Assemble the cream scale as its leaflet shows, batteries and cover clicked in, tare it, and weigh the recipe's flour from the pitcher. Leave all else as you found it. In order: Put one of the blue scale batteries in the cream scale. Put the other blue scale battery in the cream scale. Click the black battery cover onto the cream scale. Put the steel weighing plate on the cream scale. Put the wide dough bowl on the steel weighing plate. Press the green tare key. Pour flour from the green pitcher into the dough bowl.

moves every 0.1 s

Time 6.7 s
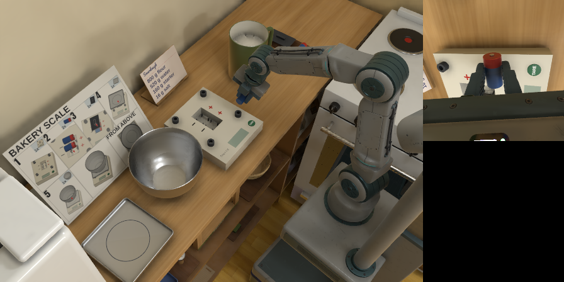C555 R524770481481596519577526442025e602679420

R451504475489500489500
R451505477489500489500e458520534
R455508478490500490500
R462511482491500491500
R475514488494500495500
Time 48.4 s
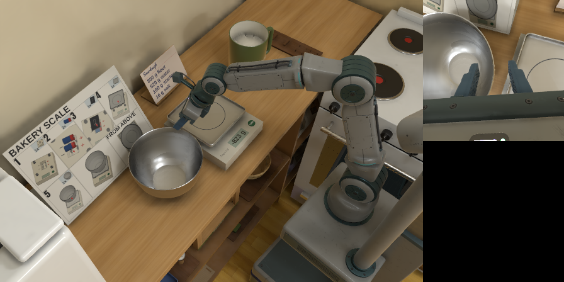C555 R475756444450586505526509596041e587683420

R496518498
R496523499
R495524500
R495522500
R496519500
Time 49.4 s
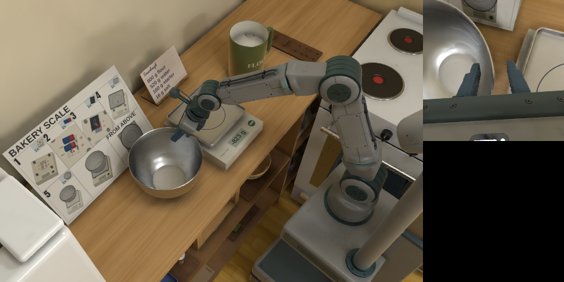C555 R471771444450586505526509596040e580686423

hold
R500500500
hold
hold
hold
R501491500
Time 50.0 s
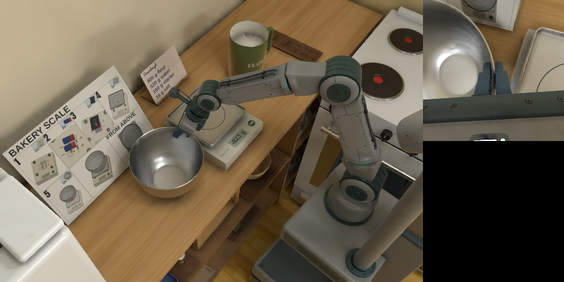C555 R471771444450587506526509596006e580686423

R501480501
R501463502
R505453505498501501500
R513450516498506502500
R522455525499512502500
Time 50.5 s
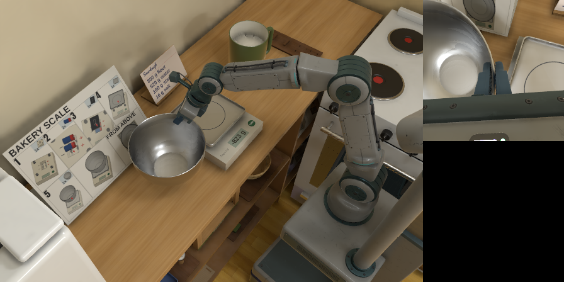C555 R474754447451587507529508595006e586683421

R529464535499516501500
R532473539499516501500
R535482543498514501500
R537490544498512501500
R538496545499512500500
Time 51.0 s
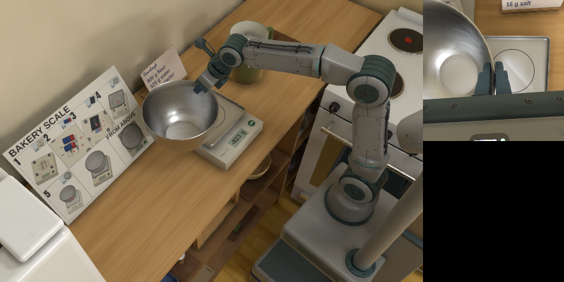C555 R491741468454586520552508585006e597680418

R537500544499511501500
R537504543499508501500
R536507542499506501500
R529511534498504501500
R521516524498503501500
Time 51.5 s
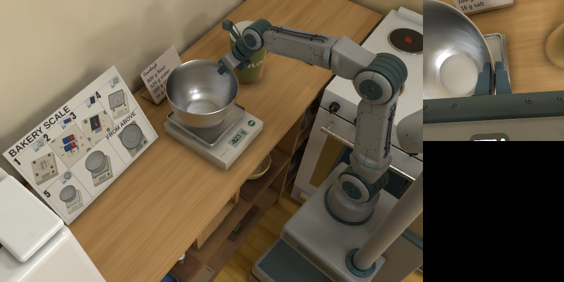C555 R509745490457586526563508577006e601679419

R511519513
R504520504
R500515499
R500510498
R501504499
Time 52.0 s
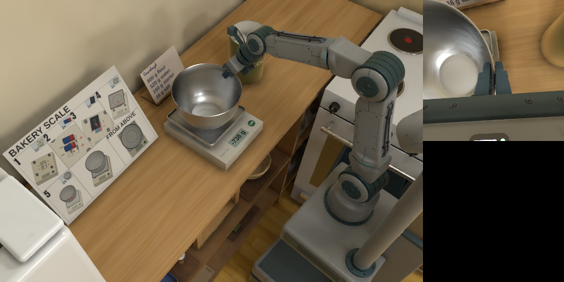C555 R512753493457587526564509576006e601680421

hold
hold
R500499500
hold
hold
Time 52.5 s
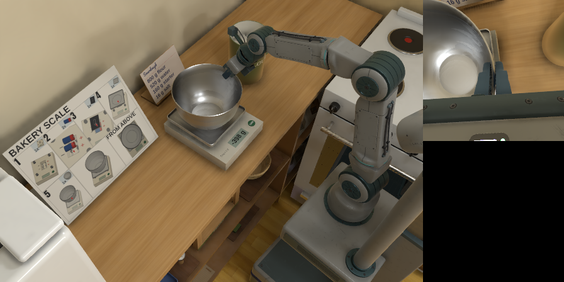C555 R512754493457587526564509576006e601680421

hold
hold
hold
hold
hold
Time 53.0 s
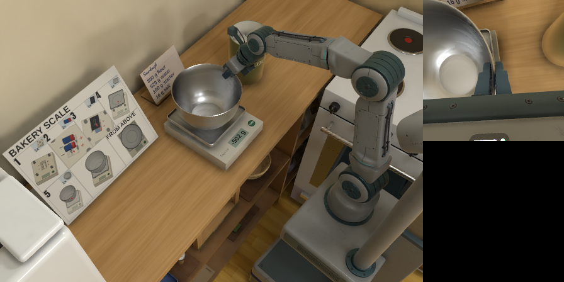C555 R512754493457587526564509576006e601680421

R501499500500500500536
R500500500
hold
hold
hold
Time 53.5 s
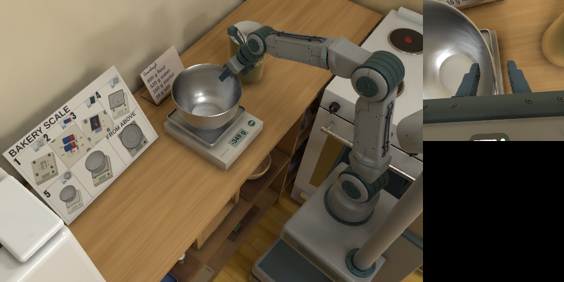C555 R512754493457587526564509576042e601680421

R501496499
R501489499500500501500
R502476498
R504463498500500500460
R513463490500500499460
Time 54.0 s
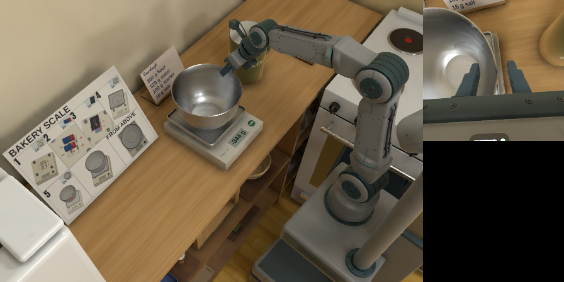C555 R513744493457586526564509576037e603679419

R526476478500499498463
R535491469500499498500
R538502464500498498500
R537510462500498497500
R535514460500498496500
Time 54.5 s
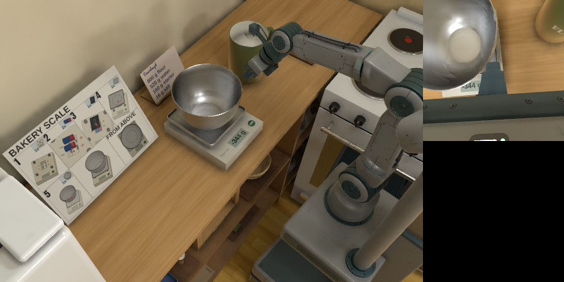C555 R529740477459588526563507578000e617677402

R529523464500498496500
R520535471500498496500
R508546482500498496500
R498551493500498496500
R493552500500499497500
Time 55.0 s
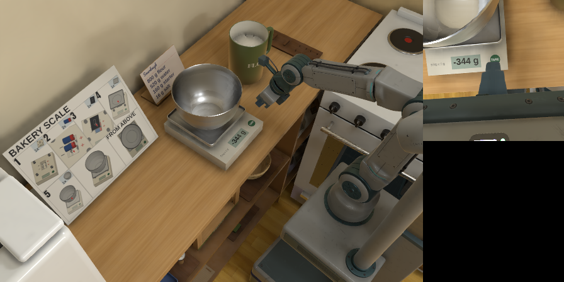C555 R538759464464590525560502580000e622677396

R492549503500499498500
R495539503
R497527502
R499514501
R499505500
